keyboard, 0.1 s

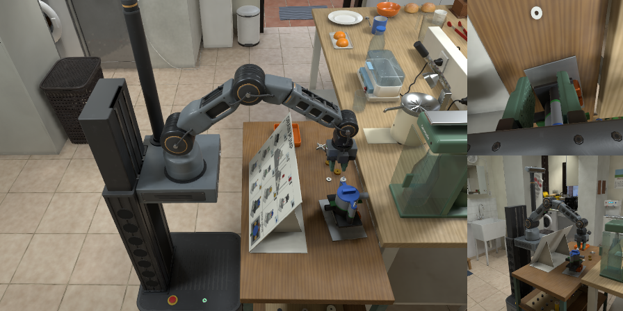R 330 943 929, 1 100 0, 100 -1 -2, 30. Base. Camera 1964, -3 69 73, 100 4 0

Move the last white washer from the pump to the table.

> d1 r16 s17 q2
